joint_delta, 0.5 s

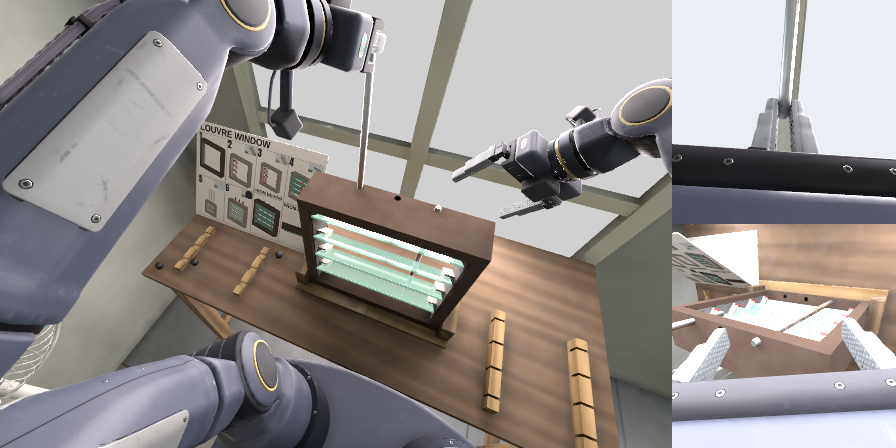R joints 9 20 33 86 -1 67 -164, 476 -67 379, 11 54 -84, 10 -84 -53, 110. L joints 40 -30 42 99 26 38 153, 435 150 604, 91 -25 -34, 26 96 0, 11. Torso joints 503. Base. Camera 41 29 751, 57 24 -78, 39 -92 0

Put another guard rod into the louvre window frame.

L379533437738560271383495 B500500500
